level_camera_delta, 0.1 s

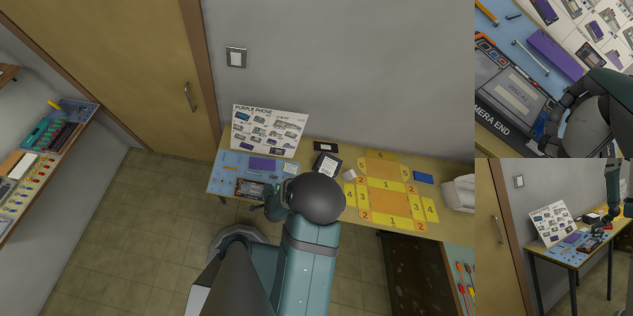R 152 868 171, -1 100 0, 20 0 98, 0, tips 18 35 106, 19 54 108, 6 44 67. Base. Head 100 66. Camera 908, 0 91 41, 100 0 0

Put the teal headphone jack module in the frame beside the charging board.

R501500500500500500500t501503499i500498499m500500500 B479500499 E499500
